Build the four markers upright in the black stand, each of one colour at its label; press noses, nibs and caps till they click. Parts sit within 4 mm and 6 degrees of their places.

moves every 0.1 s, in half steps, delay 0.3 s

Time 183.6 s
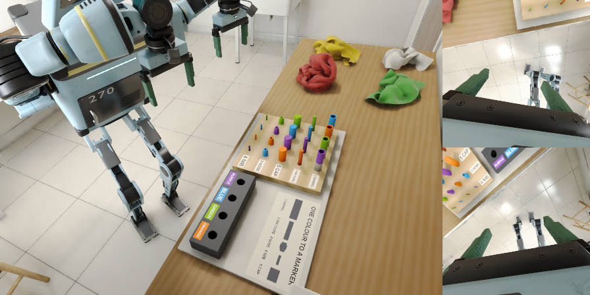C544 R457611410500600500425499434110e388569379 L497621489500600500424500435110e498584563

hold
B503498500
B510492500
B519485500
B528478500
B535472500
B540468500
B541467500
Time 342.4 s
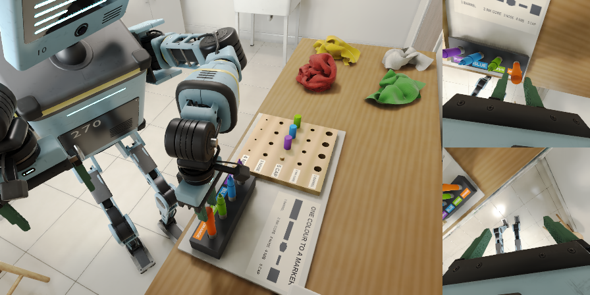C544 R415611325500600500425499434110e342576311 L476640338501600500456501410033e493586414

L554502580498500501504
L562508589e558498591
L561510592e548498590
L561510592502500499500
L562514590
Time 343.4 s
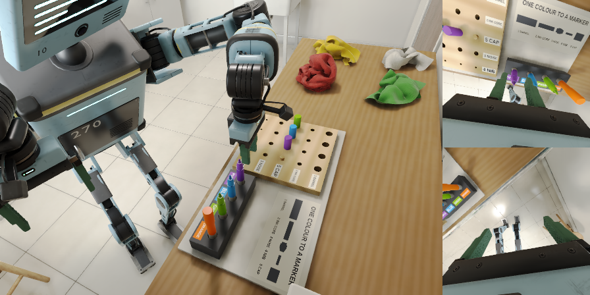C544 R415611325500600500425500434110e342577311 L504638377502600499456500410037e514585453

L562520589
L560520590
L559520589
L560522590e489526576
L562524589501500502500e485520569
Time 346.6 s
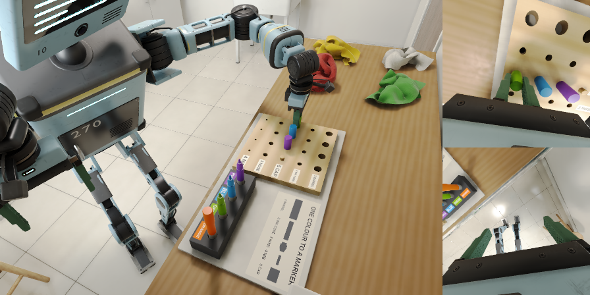C544 R415611325499600500425499434110e342577311 L549667439503600499456501410023e511605508

L500472500
L499454498
Re500500500 L496442493498500501500e499482498
L481442474
L467448452501500502500
L455456433
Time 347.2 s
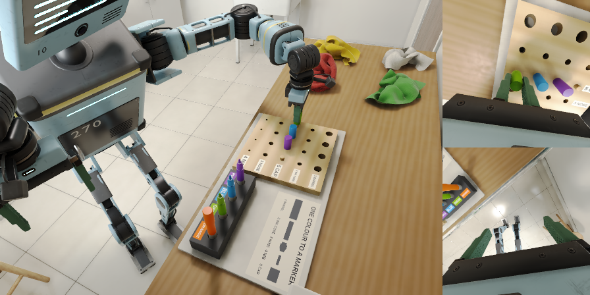C544 R415611325499600500425499434110e342577311 L549662439503600499456501410023e510604508

L448462424
L442466418
L441470416501500502500e516466437
L442472418
L442474418
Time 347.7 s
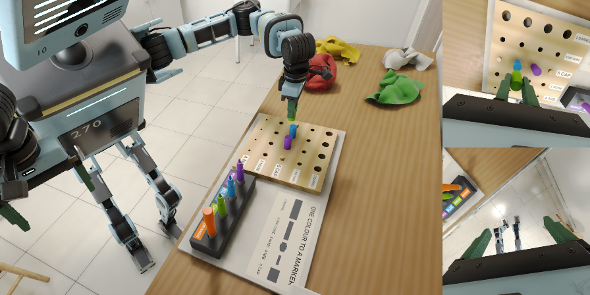C544 R415611325499600500425499434110e342577311 L539648426503600499456501410023e513598500

L439476417
L441476416e504472423
L441476416e499468421
L441478416e495472419
L441480416498500501500e491478421
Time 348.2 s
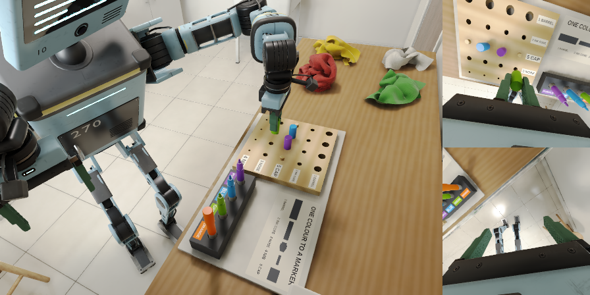C544 R415611325499600500425499434110e342576311 L522641404502600500456501410023e517591481

L441482416e487482416
L440482414e480480413
L440484414e475482411
L440488414e471488411
L441492416e465490414
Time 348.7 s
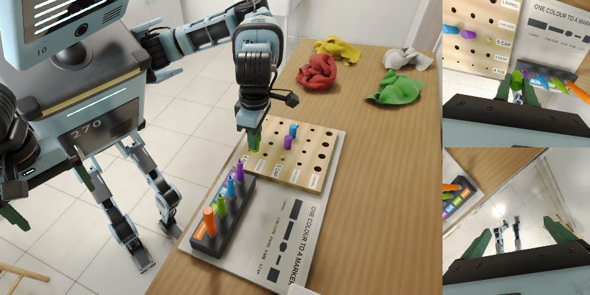C544 R415611325499600500425499434110e342577311 L505635381501600500456500410023e514584459

L443496419e461492419
L449502430
L465510451
L482512471
L494510489
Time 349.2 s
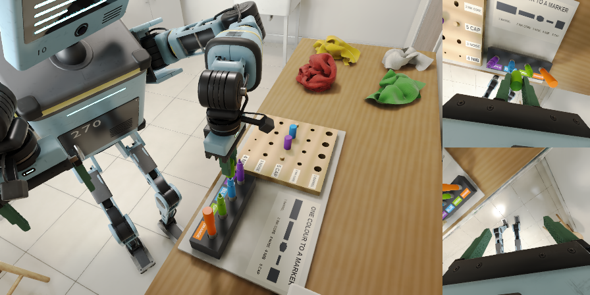C544 R415611325499600500425499434110e342577311 L488632358501600500456501410023e505580435

hold
hold
L500500500
L500502500
L500508500
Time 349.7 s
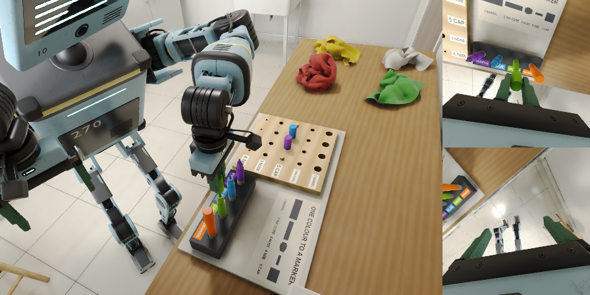C544 R415611325499600500425499434110e342577311 L483635351501600500456500410023e501581427

L501516502
L501526502
L500534500
L500538500
L500536500
L500532500e501506497
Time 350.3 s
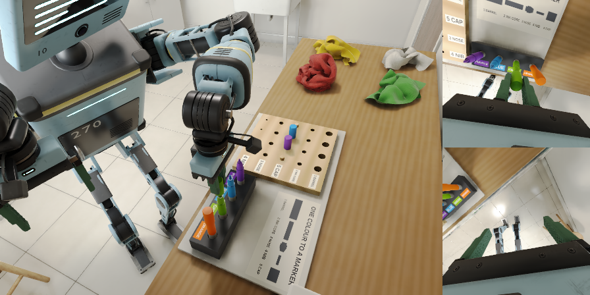C544 R415611325500600500425499434110e342577311 L483638351501600500456500410023e502583427

L500526500e501506497
L500522500e503508501
L500520500
L501526502502500499500
L501530502
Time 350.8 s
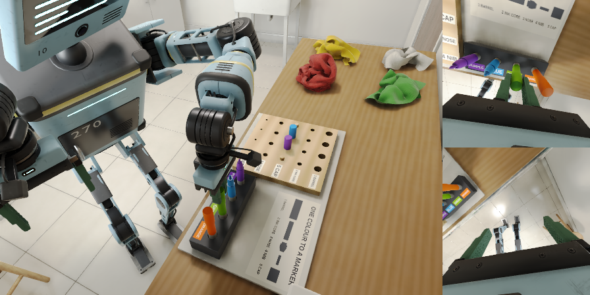C544 R415611325500600500425499434110e342577311 L483647351501600500456500410023e503586427

hold
hold
L501520502
L501510502
L500506500
L500502500501500502510
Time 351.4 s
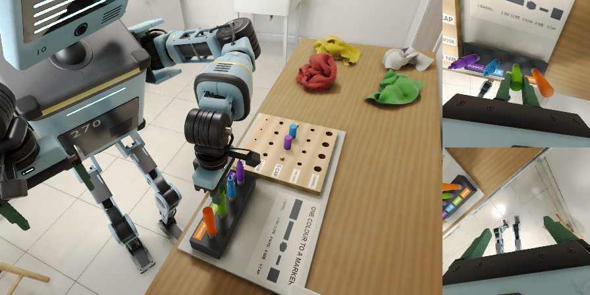C544 R414611325500600500425499434110e342577311 L483647351502600499456500410023e503587427

hold
L500500500
hold
L500496500
L500486500
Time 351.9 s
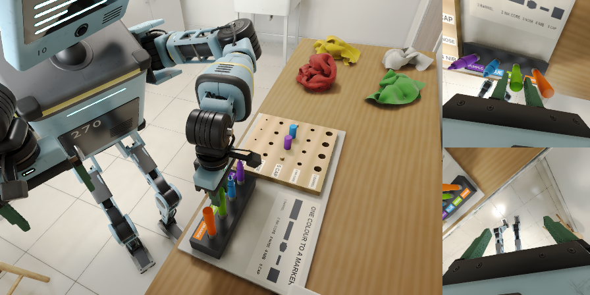C544 R415611325499600500425499434110e342577311 L483647351501600500456500410033e503587427

L500472500
L500454500
L501444502
L510456515
L522476533e514484535
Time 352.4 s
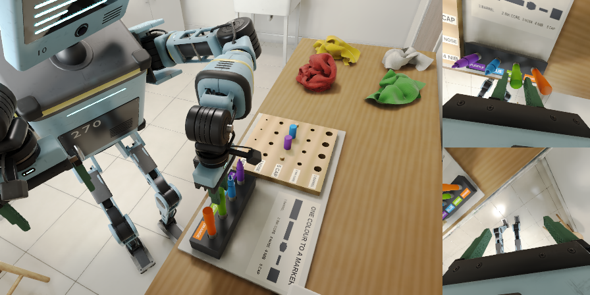C544 R415611325499600500425499434110e342577311 L483644351501600500456500410033e503586427

L542494557e528492557
L556506574500500500504e538502575
L562514582e539510586
L563516584e534512589
L563520584
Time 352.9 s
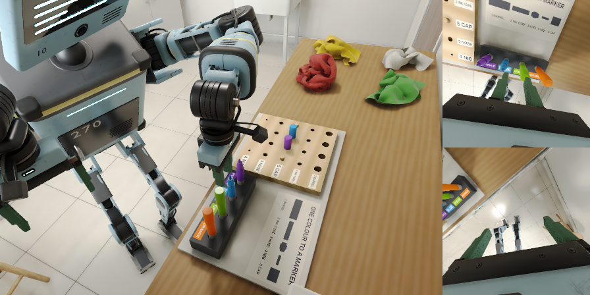C544 R415611325500600500425500434110e342577311 L488635358501600500456500410033e506581435

L563520584
L561522583
L563524584e511518585
L562524582
L562524582
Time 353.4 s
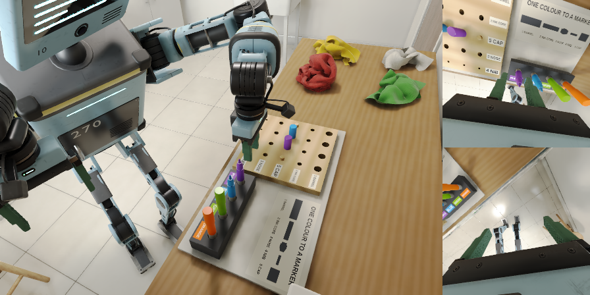C544 R415611325500600500425500434110e342577311 L506639380501600499456500410037e515585458

L561528585
L562530585
L560530582e491524568
L559530580e488522563
L557532576e487522557
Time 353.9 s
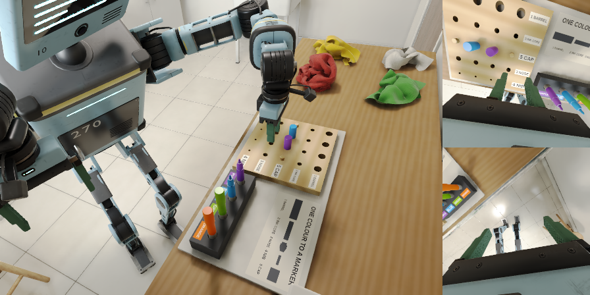C544 R415611325500600500425500434110e342577311 L524646403501600499456500410037e517592481

L550534568e488518545
L537528548
L521520527
L508512511
hold
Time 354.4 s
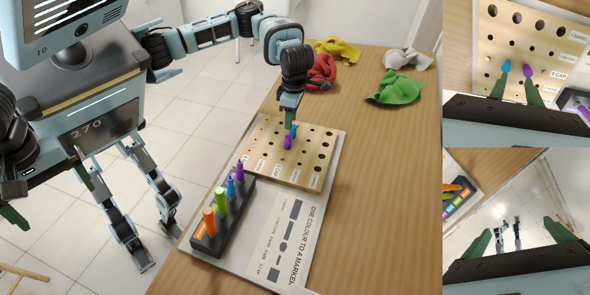C544 R415611325500600500425500434110e342577311 L540654423501600499456500410037e514599498

hold
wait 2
L500508500
L500520500499500498500
L500536500
L500544500
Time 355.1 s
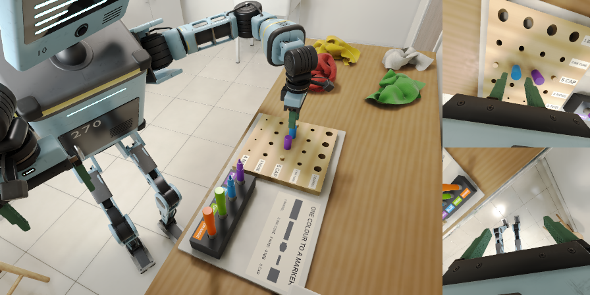C544 R415611325500600500425499434110e342577311 L543657427502600499456500410037e514600500

L500538500
L500522500
L500510500
hold
hold
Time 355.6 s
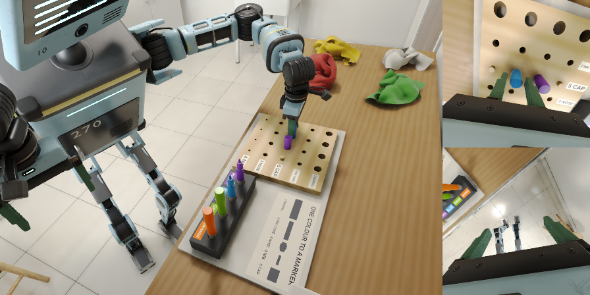C544 R415611325499600500425499434110e342577311 L543666426502600499456500410037e514602500

L500500500500500500463
hold
hold
hold
L500498500
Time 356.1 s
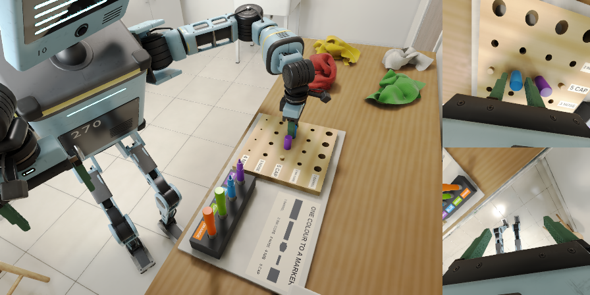C544 R415611325499600500425499434110e342577311 L543667426502600499456500410024e514603500

L502488499
L502474499
L500454500
L495440496
L484440479
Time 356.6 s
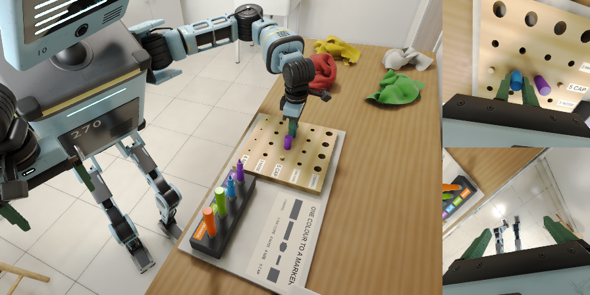C544 R415611325499600500425499434110e342577311 L543666426502600499456500410023e514603500

L469448460e506474474
L455454442e509468461
L444458430501500502500
L442464426
L441466425
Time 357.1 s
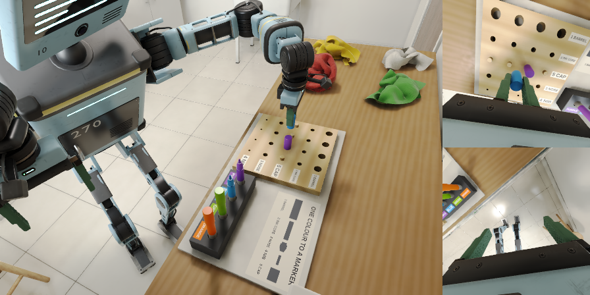C544 R415611325499600500425499434110e342577311 L538651421503600499456500410023e514599497

L440470426
L438472427501500502500e503470430
L439474424e500470428
L438474422e496472425
L439478424e492474425
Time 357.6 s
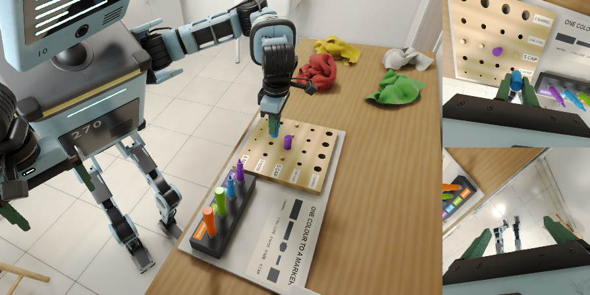C544 R415611325499600500425499434110e342577311 L521642402502600500456501410023e517591482

L441476423
L438480422
L439484424
L443488428
L448494437e475486432
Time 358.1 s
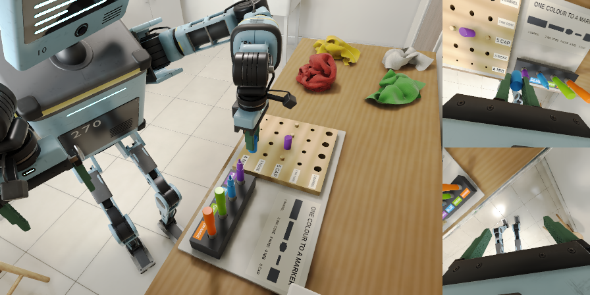C544 R415611325499600500425499434110e342577311 L504635381501600500456501410023e515584461

L462502455
L479508473
L492508489
hold
hold
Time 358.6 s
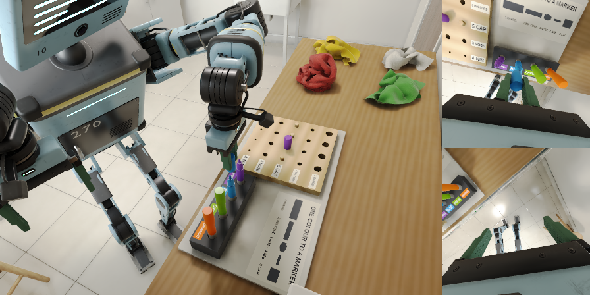C544 R414611325499600500425499434110e342577311 L490634365501600501456501410023e509580442

L501506502
L501516502
L501526502
L500534500
L500536500
L502536499499500498500
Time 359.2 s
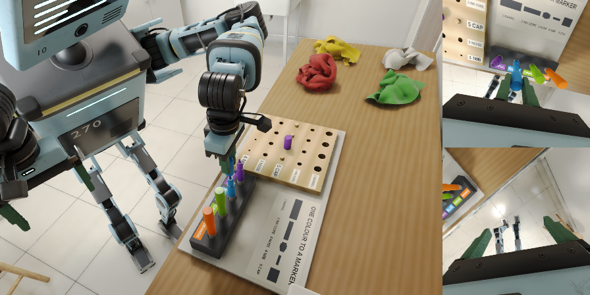C544 R415611325500600500425499434110e342577311 L489636365501600500456501410023e509582440

L502532499
L500528500
L500522500e501502502
L500518500
L501524502
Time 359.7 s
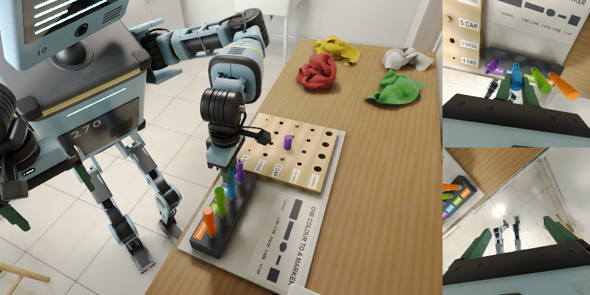C544 R415611325499600500425499434110e342577311 L489646365501600500456500410023e510586440

L501526502
L501528502
hold
hold
L502518499
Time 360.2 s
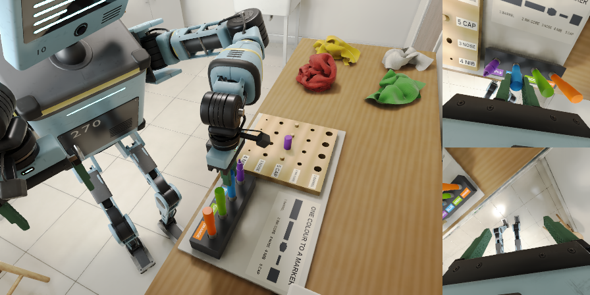C544 R414611325500600500425500434110e342577311 L489647365502600499456500410023e510586440

L502510499
L500504500
L500502500501500502510
hold
L500500500500500500500
hold
L500496500
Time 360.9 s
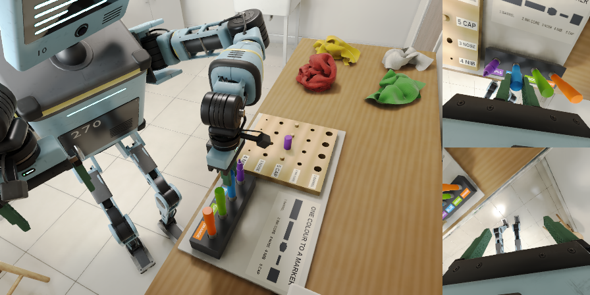C544 R415611325499600500425499434110e342577311 L489647365501600500456500410023e510586440

L500488500
L500474500
L500454500
L501444502
L509456513
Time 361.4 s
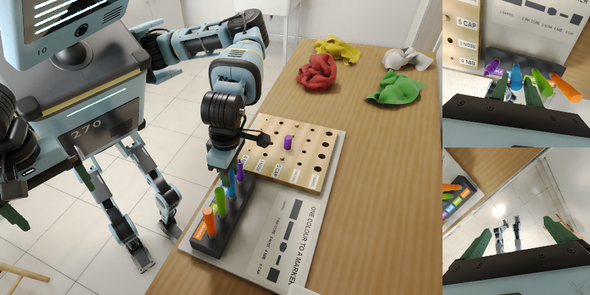C544 R415611325500600500425499434110e342577311 L489646365501600500456500410033e510586440

L523476526e507488530
L542496548e516496551
L556510566500500500504e523510569
L565522574e525518580
L567526575
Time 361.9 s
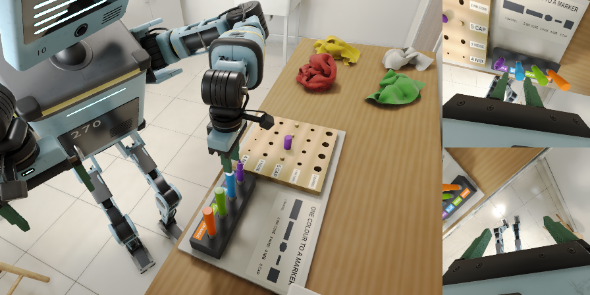C544 R415611325500600500425500434110e342577311 L492635367502600500456500410033e510581444

L567528573
L567532573
L567532573
L565534574e503522569
L564536572e499522566
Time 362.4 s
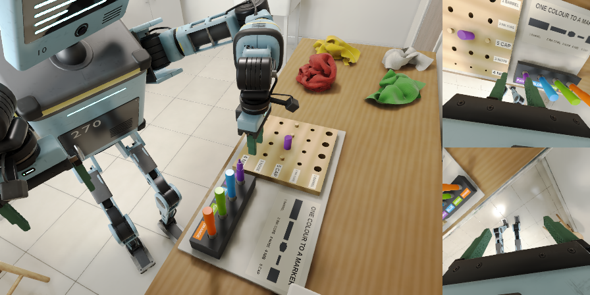C544 R415611325500600500425500434110e342577311 L509640386502600499456500410037e516586464

L563538571e497526563
L558540566e495524555
L552540558
L535534540
L519524522
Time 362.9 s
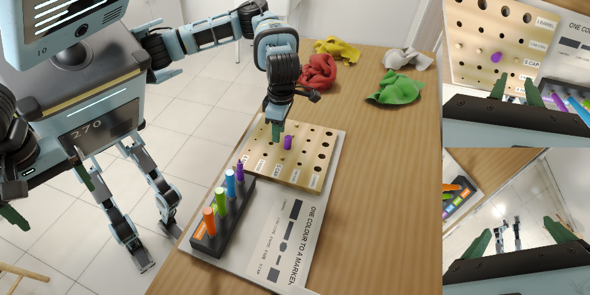C544 R415611325500600500425500434110e342577311 L529651407502600499456500410037e517595486

L508512507
hold
hold
hold
L498510501
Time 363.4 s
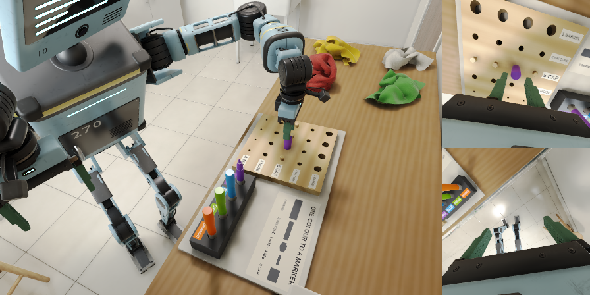C544 R415611325500600500425500434110e342577311 L536657414502600499456500410037e516598490

L498522501499500498500
L501536502
L500544500
L500538500
L500524500
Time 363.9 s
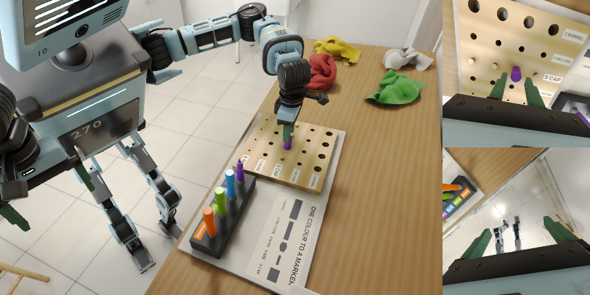C544 R415611325500600500425499434110e342577311 L536660414502600499456500410037e516599490

hold
hold
L500500500500500500463
hold
hold
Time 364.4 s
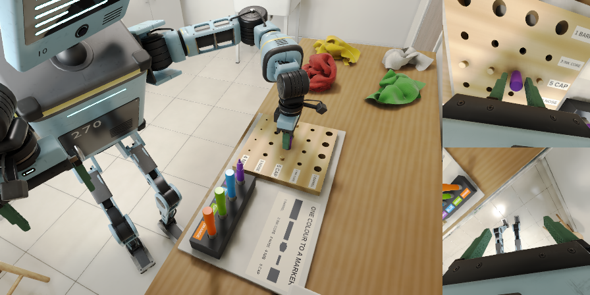C544 R415611325499600500425499434110e342577311 L536668414502600499456500410037e517601490

hold
L500498500
L500486500
L499470498
L491448491e498476496
L482430483
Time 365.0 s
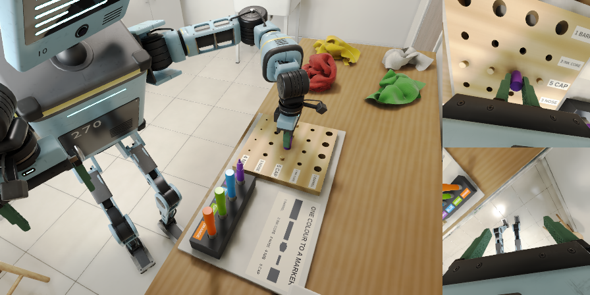C544 R415611325499600500425499434110e342577311 L536667414502600499456500410023e517601490

L468422465
L451428451501500502500
L441436441
L436444437e501464443
L433448434e498462437
